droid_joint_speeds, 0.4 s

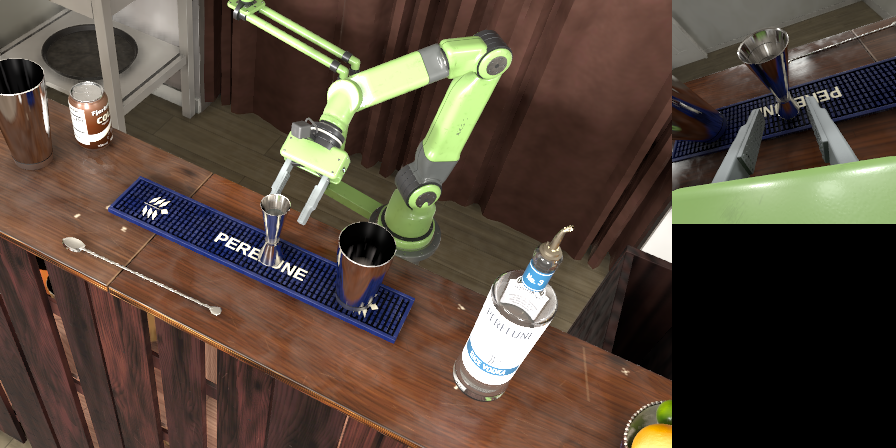R joints 37 -16 124 49 48 -94, 358 -98 85, 83 10 -54, 12 -99 0, 54. Camera 1034 332 952, -61 -30 -74, -56 82 13

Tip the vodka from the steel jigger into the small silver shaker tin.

[-0.09, 0.07, 0.00, 0.09, -0.13, 0.01, 0.48]
